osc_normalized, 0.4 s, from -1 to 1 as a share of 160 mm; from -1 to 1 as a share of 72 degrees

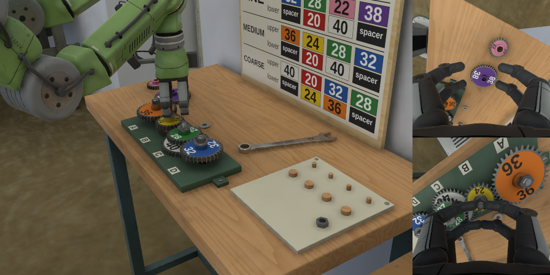R 433 -44 62, 0 1 -100, 46 89 1, 11, tips 19 -14 131, 18 13 131, -18 6 127, -18 -6 127. L 479 240 105, 0 0 -100, 93 36 0, 55, tips 18 35 135, 18 -36 135, -18 -35 135, -18 35 135. Base. Camera 92 -864 466, 39 79 -47, 88 -47 -7

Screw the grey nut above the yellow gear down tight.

[-0.039, -0.039, 0.001, 0.000, 0.001, -0.380, 1.00, -0.005, 0.016, -0.004, 0.000, -0.016, -0.007, 0.000, -0.017, -0.004, 0.000, 0.010, -0.004, 0.000, 0.000, 0.000, 0.000, 0.000, 0.000, 0.13, 0.000, 0.000, 0.000, 0.000, 0.000, 0.000, 0.000, 0.000, 0.000, 0.000, 0.000, 0.000, 0.000, 0.000, 0.000]
